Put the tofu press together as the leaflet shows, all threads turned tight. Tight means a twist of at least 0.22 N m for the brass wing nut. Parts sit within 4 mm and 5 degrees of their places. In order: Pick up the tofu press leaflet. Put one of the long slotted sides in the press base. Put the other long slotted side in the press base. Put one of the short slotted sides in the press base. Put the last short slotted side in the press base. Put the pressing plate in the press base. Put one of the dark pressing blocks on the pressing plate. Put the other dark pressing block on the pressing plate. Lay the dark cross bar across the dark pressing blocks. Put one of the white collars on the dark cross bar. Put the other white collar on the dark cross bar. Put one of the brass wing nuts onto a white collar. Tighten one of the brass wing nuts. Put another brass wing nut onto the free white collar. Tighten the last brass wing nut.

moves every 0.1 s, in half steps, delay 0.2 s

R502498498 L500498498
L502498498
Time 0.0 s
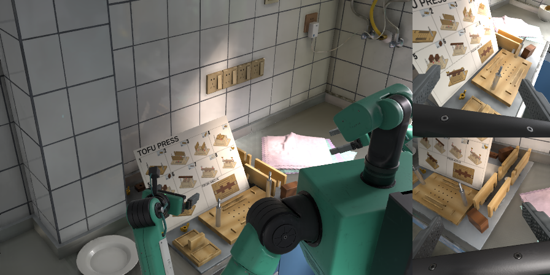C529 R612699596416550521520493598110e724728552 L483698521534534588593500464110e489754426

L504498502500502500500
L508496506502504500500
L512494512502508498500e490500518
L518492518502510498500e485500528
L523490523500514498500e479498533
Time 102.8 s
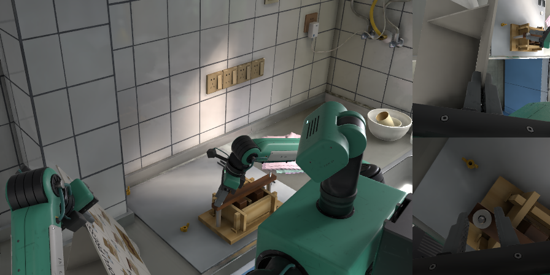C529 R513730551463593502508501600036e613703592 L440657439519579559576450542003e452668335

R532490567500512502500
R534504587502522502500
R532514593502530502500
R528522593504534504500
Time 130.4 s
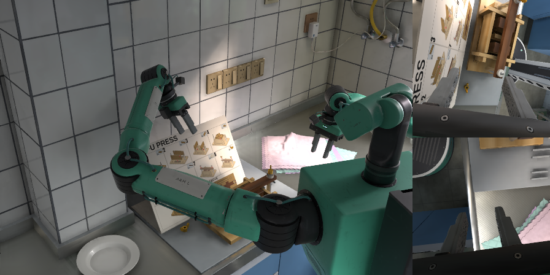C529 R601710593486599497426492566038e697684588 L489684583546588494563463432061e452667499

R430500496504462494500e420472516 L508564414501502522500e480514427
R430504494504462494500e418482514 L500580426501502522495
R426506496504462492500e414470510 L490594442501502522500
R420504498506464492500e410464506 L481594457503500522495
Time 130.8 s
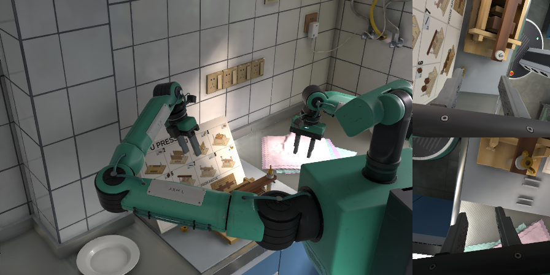C529 R586710592493600496410495543038e680678593 L492694564532595496567474430050e446668481

R416514494504472494500e408480502 L479602465503500522500e497518462
R418526494502480498500e412504498 L481606471501502522500
R442532496502488500500e438514496 L483606480501502522500e498530484
R470530499 L486602486503502522500
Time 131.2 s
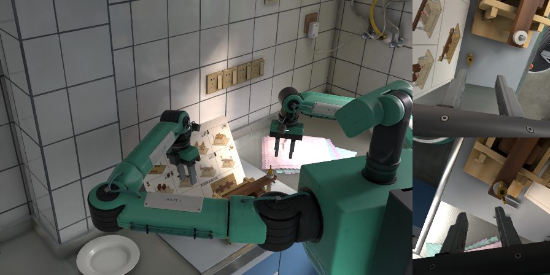C529 R569712592499600498402500519038e661672594 L489715554517599498570487430040e444673470

R494522498 L490604488502500518500
L494594492502500512497
R504498498500500500500 L498576494502500506497
L500552496
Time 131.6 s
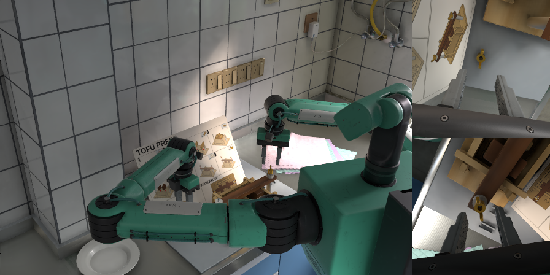C529 R560719591500600499401500514038e653675593 L485735551503600499570497429040e444679467

L500524500
hold
hold
hold
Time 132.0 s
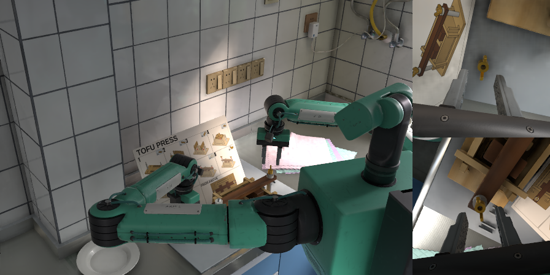C529 R560719591500600499401500514038e653675593 L484750550500600499570500429037e444682467

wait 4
R504498498 L504496500
hold
R504498498
hold
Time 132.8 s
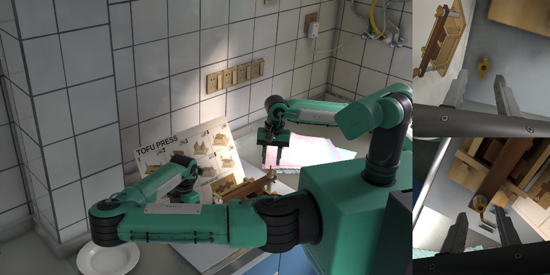C529 R561719591500600499401500514038e653675594 L485750550500600500570500429037e444682467

hold
R504512500 L506512498
R506526502 L508526498
R506538502 L506536498502500500500
R504538502502502498500 L504538498
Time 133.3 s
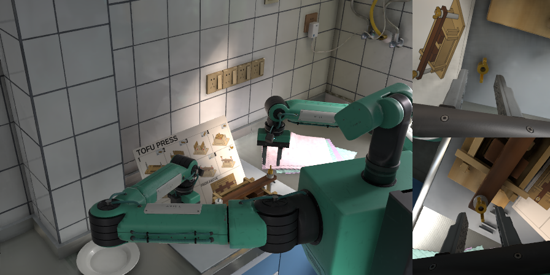C529 R561719591500600499401500514038e653675594 L485751550500600500570500429037e444682468

R502532500 L502532496
R500522498500500500500 L502522498
R502510498 L502510500500498500500
R504502498
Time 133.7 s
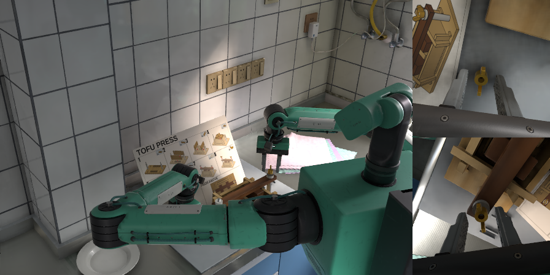C529 R561728592501600500401501515038e654679594 L486759550500600501570500429037e444685468

hold
R502498498500500500462 L500496498500500500463
hold
hold
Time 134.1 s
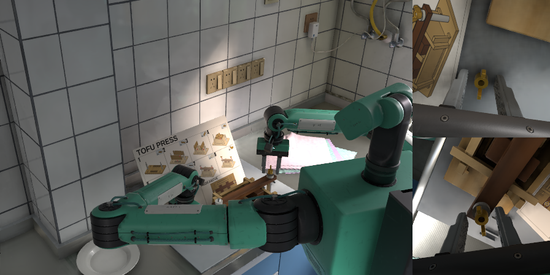C529 R561729592501600499401501514038e654680594 L486760550500600500571500429037e444685469

hold
hold
hold
R504498498500508500500 L504494498
R504498498500546500500 L504480498
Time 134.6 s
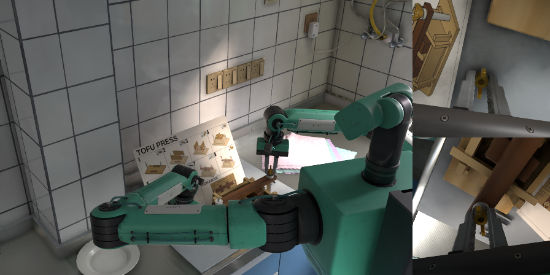C529 R561729592501600499401501514017e654680594 L485760550500600500571500429017e444685469

R504498498502586500500 L504466498500496500500
R502498498502608500500 L508456498500484500500
R502498498500614500500 L512454498500472500500e500486506
R502498498500614500500 L514460500500464500500e500488508
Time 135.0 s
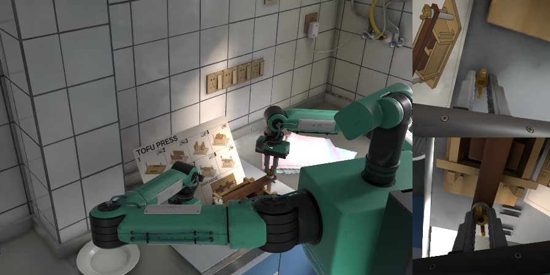C529 R561729592501600499415501552017e654680594 L486756550500600500573500431017e444684468

R502498500500614500500 L514470500500462500500e500492508
R502498500500614500500 L512476498500462500500
R502498500500614500500 L512476500500462500500
R502498500500614500500 L514476500500462500500
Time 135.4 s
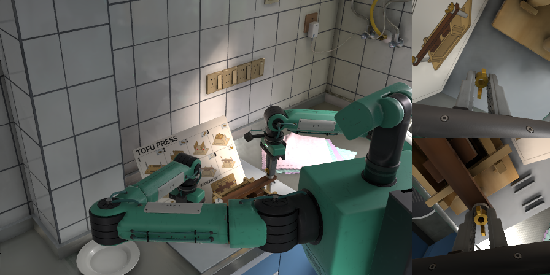C529 R561729592501600499480501598017e654681593 L488748550500600500588500452017e444682468

R502498500500614500500 L514476500500462500500
R502498500500616500500 L514478498500462500500
R502498500500616500500 L514478498500460500500
R502498500500614500500 L514478498500462500500
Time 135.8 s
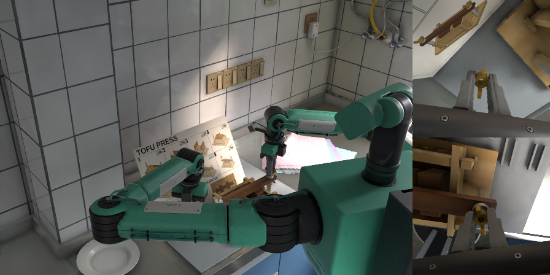C529 R561729592500600499549501587017e654682593 L490744550500600500597500474017e444681469

R502498500500614500500 L514478498500462500500
R504498500500614500500 L516478498500462500500
R504498500500614500500 L516476498500462500500
R504498500500614500500 L514476500500462500500
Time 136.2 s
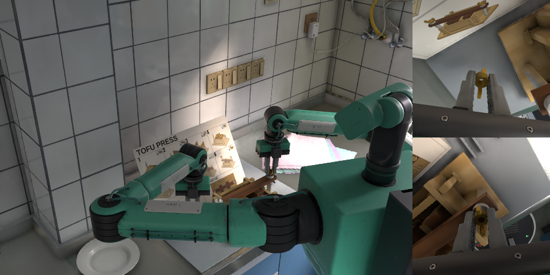C529 R561729592500600499599500513017e654683593 L493740550500600500600500506017e444681470

R504498500500608500500 L516478500500462500500e502492514
R504498500500570500500 L516478498500462500500e502492512
L516478496500462500500e500492508
L516478496500462500500
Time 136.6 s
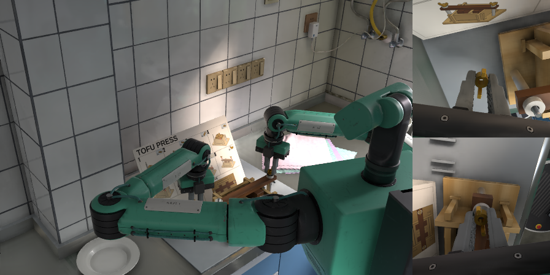C529 R561729592500600499580499440017e653684593 L495735550500600500594500533017e444680472

R504498500500500500500 L516478498500462500500
L516476498500462500500
L516478498500462500500
L516478498500462500500
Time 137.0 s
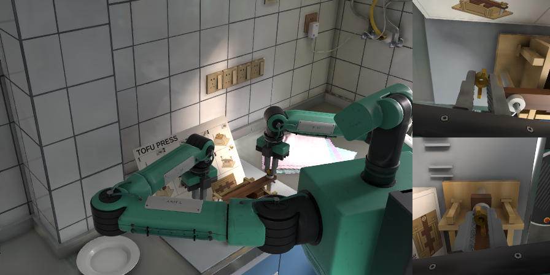C529 R561729592500600499577499436017e653685593 L498731550500600500582500558017e444678474

L518480498500460500500
L520480499500460500500
L520480499500462500500
L520480501500462500500
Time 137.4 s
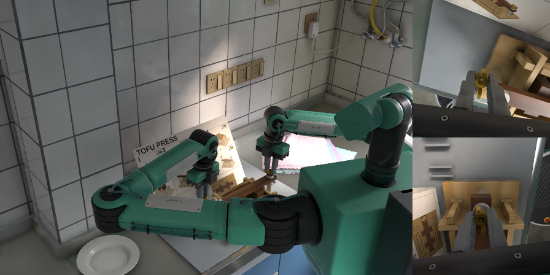C529 R561729592501600499577499436017e653685593 L501727550500600500562500579017e444678476

L520482501500462500500
L522484501500462500500
L522484501500462500500e503490520
L522484503500462500500
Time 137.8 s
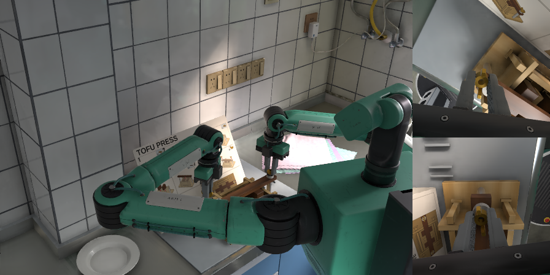C529 R561729592501600499577499436017e653685593 L505724550500600500538500592017e445677479

L524484503500462500500
L530488503500464500500
L534492505500466500500
L528506505500476500500
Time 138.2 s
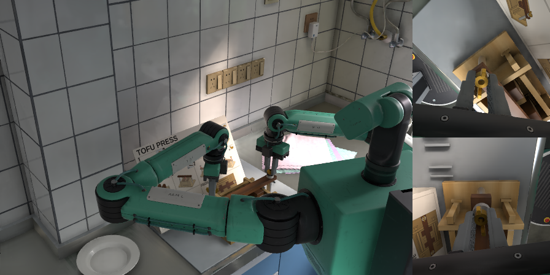C529 R561729592501600499577499436017e653684593 L509721551500600500511500599017e446675482

L518518502500488500500
L510514500
L506504498
hold
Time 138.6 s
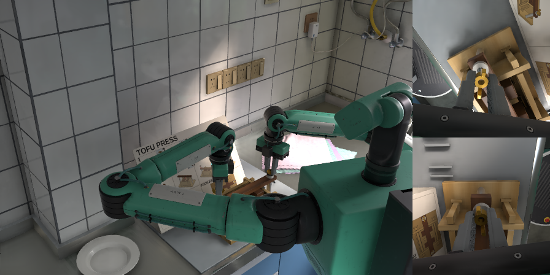C529 R561729592501600499577499436017e653684593 L514723551500600500497500600017e447676487

L502498498
hold
L504502498
L506508496500500502500
L506510496
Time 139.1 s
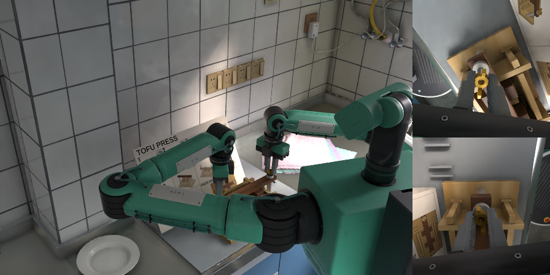C529 R561729592501600499577499436017e653684593 L514723551500600500497500600017e447676487

L504508498
L504508498
L504510498
L502508500
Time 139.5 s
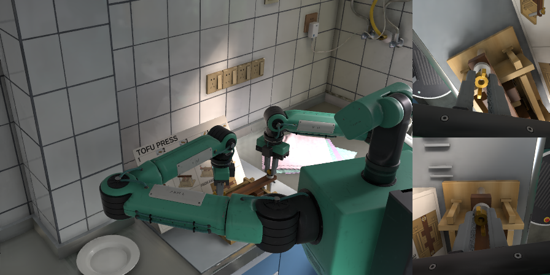C529 R561729592501600499576499436017e653684593 L514726551500600500497500600017e447677488

L502506500
L502508498
L504504498500506500500
L504500498500544500500
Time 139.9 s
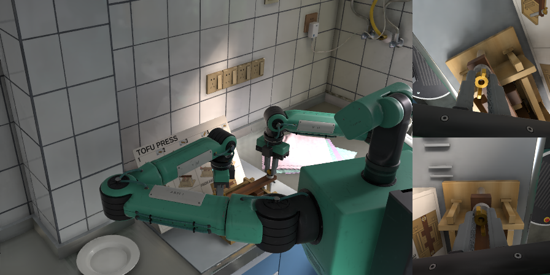C529 R561729592501600499576499436017e653684593 L514728551500600500497500600017e447678488

L504502498498586500500e500494504
L504502498498608500500
L504502498498612500500
L504502500500612500500
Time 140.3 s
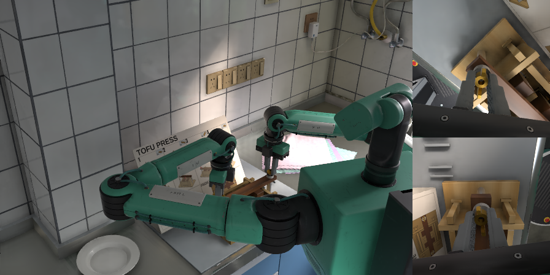C529 R561729592501600499577499436017e653685593 L514728551499600500535501594017e447677488

L504502500498614500500
L504502500498614500500e500500502
L504502500500614500500
L504502500500612500500
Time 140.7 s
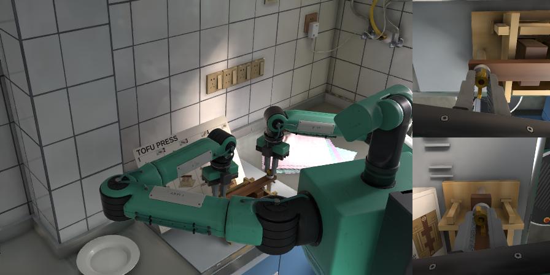C529 R561729592501600499577499436017e653685593 L514728551500600499592501540017e447678488

L504502500498612500500
L506502500498614500500
L506500500500614500500e502498504
L506500500500614500500
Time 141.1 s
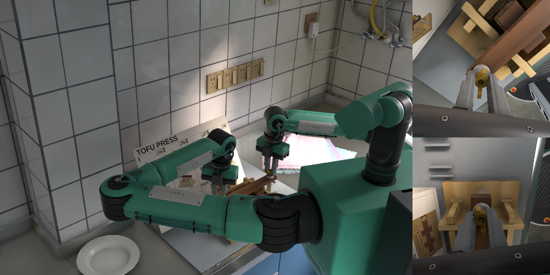C529 R561729592500600499577499436017e653684593 L514728551499600499592500462017e447678487

L506500500498612500500
L506500500498614500500
L506502498498614500500e500500502
L506502498500614498500
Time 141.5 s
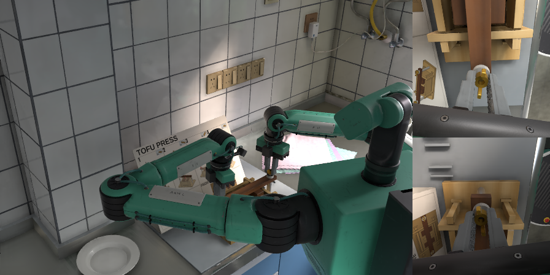C529 R561729592501600499577499436017e653684593 L514728551499600499537500407017e447678488

L506502498498614498500
L506502498498612500500
L506502498498606500500e500498502
L506500498498568500500
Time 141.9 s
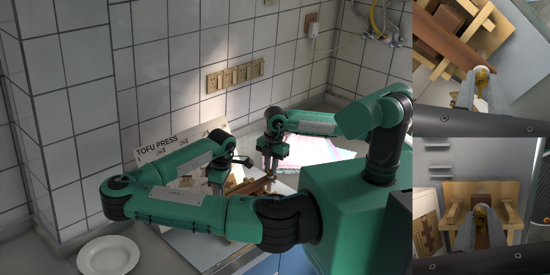C529 R561729592500600499577499436017e653685593 L514728551499600500467500405017e447678487

L506500498498528500500
hold
hold
R504498500500456500500 L506500498500458500500
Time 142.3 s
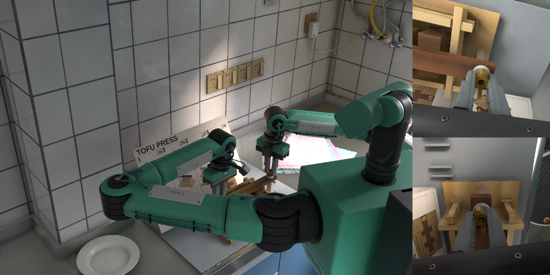C529 R561729592501600499577499436017e653684593 L514728551499600500426500433017e447677488

R504498500500412500530 L506500496500414500530
R504498500500392500500 L506500496500392500500
R504498500500390500500 L506500498500390500500e500498504
R502498498500390500500 L502498500502390500500
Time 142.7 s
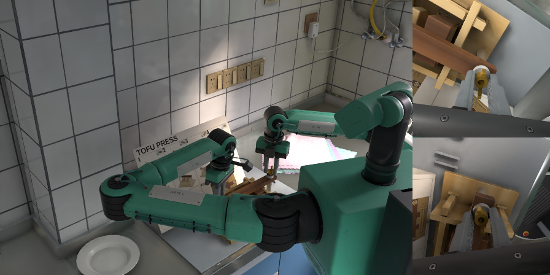C529 R561729592501600499595499470033e653684593 L514728551499600500457499410029e447678488

R500498496500392502500 L502498498502392500500
R500496498500392502500 L502496498502392500500
R502498498500392500500 L502498498502392500500
R504498498500390500500 L502498498502390500500e500500500
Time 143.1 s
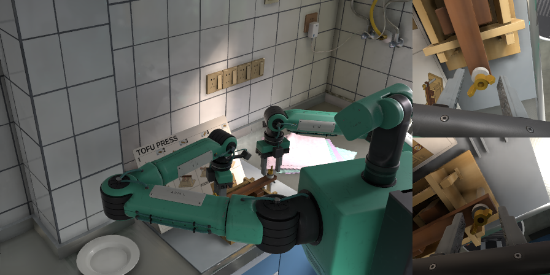C529 R561729592501600499589500546047e653683593 L514729551499600499533500406047e447678488

R502498498500390500500 L502498498500390500500
R502498498500390502500 L504498498500390500500
R502500498500390502500 L504498498502392500500e502496504
R502500498500392500500 L502498498502392500500
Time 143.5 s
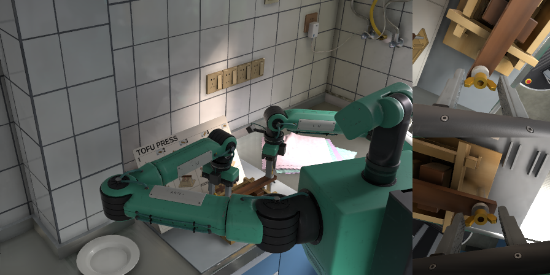C529 R561729592501600499530500596047e653681593 L514728551500600499590500457047e447678488

R502498498500392500500 L502498498502390500500
R502498498500390500500 L502498498500390500500
R504498500500406500460 L502498500500406502460
R504498500500478500460 L502498500500478502460e500496504
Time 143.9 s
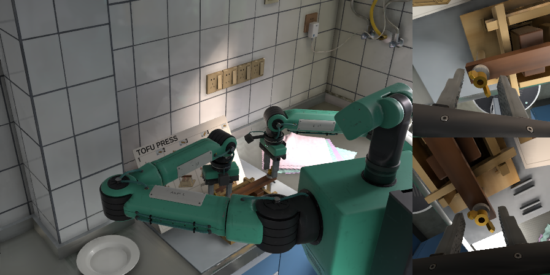C529 R561729592501600499453501589047e653680593 L514729551500600500594500534047e447678487

R502498500500558500466 L504498498500558500463
R502498498500600500500 L504498498500602498500
R502498498500608500500 L504498498498610500500
R502498498500610500500 L506498498498612500500
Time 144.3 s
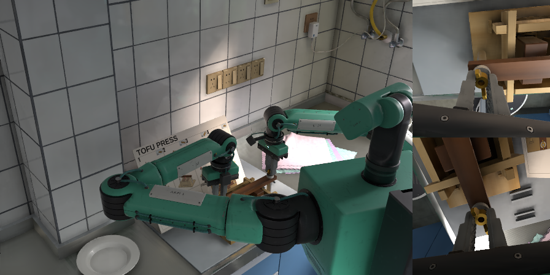C529 R561729592501600499453501588016e654680593 L514729551499600500594501534016e447678488

R502498498500610500500 L506498500500612500500e500496502
R502498498500610500500 L506498500500612500500
R502498498502610500500 L506498498498612500500
R502498498502610500500 L506498498498612500500
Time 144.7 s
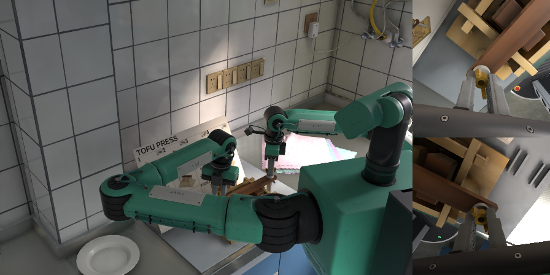C529 R561729592501600499530501596016e654681593 L514729551499600500590501457016e447678488

R502498498500608500500 L506498498498612500500
R502498500500608500500 L506498498498610498500e500498502
R502498500502610500500 L506498498498610498500
R502498500502610500500 L508498498498612500500
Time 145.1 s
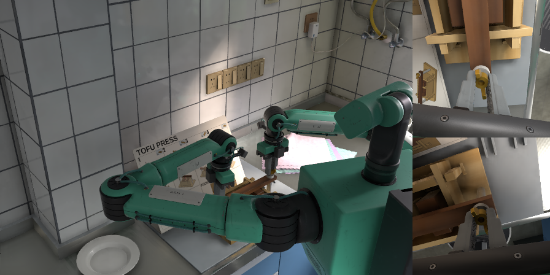C529 R561729592501600499588500547016e654682593 L514729551499600500533500406016e447678488

R502498500500608500500 L508498498498612500500
R504498500500608500500 L508498498498612500500
R504498500500596500500 L506498498498598498500e500500500
R504498500500522500500e496504500 L506498496498524498500
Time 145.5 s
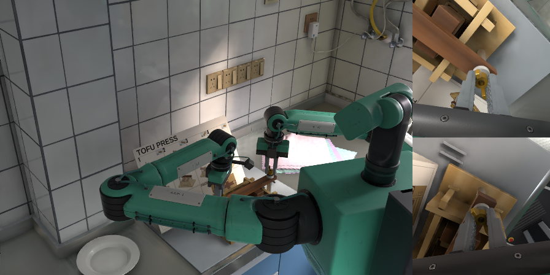C529 R561729592501600499596499471016e654683593 L514729551499600500457500410016e447678488

R504498500500442500531 L506498496500444500531e500496502
R504498500500400500500e496500500 L506498496500402500500
R502498498502390500500 L506498498500392498500
R502502496500390500500 L502500498500390500500e498500500
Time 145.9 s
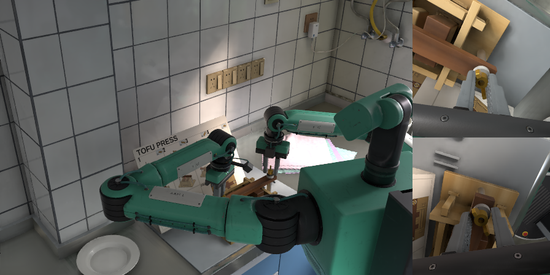C529 R561729592501600499596499471039e654684593 L514729551499600500455500410026e447679488

R500496498500390500500 L500496498502390500500
R502498498500392502500 L502498498502390500500
R504500498500390502500 L504498498500390500500
R504498500500392500500 L504496500500392500500e500500504
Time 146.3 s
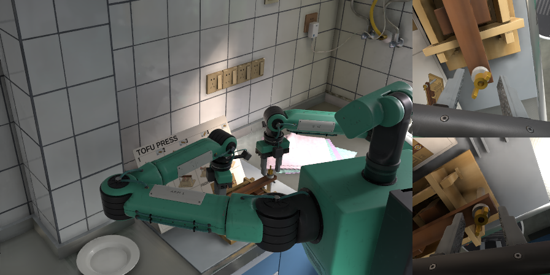C529 R561729592501600499588499547047e653682593 L514729551499600500532500405047e447678488

R502498500500392500500 L502498500502392500500
R502498498500392500500 L502498498502390500500
R502496498500390500500 L502498498502390500500e502496504
R502498498500390500500 L502498498500392502500
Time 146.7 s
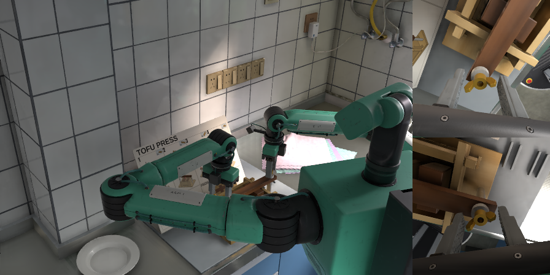C529 R561729592501600499529500596047e654681593 L514729551500600500590500456047e447678488

R502498498500390502500 L502496498500392502500
R502498498500390502500 L504496498502390500500
R502498498500406500460 L502498498502404500460
R502498498500480500460 L502500498500478500460
